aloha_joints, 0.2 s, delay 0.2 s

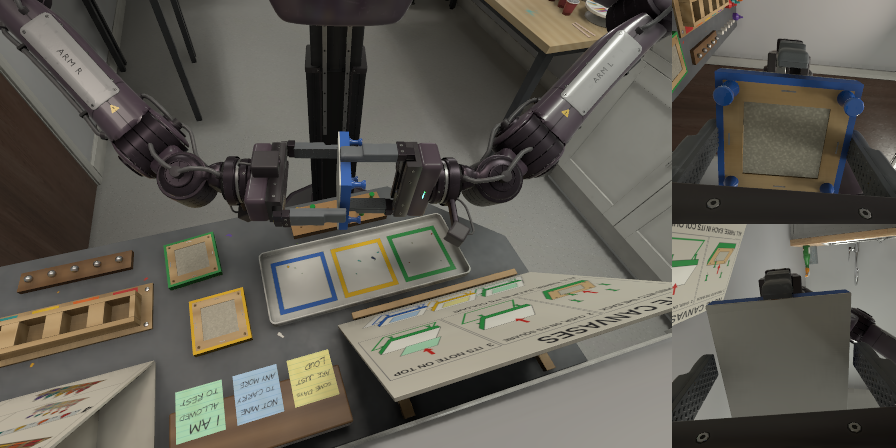R joints 69 55 -107 102 13 43 -116, 450 -11 1050, 0 100 0, -100 0 0, 110. L joints 59 56 -92 103 2 43 -32, 450 5 1049, 0 -100 0, 0 0 100, 97. Torso joints 791. Base. Camera 772 -25 1415, -56 3 -83, 2 100 2
[1.029, 0.974, -1.610, 1.793, 0.031, 0.750, -0.557, 0.89, 1.213, 0.968, -1.866, 1.788, 0.229, 0.759, -2.021, 1.00, 0.791, 0.000, 0.000, 0.000]

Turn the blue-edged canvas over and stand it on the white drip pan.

[1.029, 0.973, -1.610, 1.792, 0.031, 0.751, -0.557, 0.80, 1.212, 0.967, -1.866, 1.787, 0.230, 0.760, -2.022, 0.82, 0.791, 0.000, 0.000, 0.000]
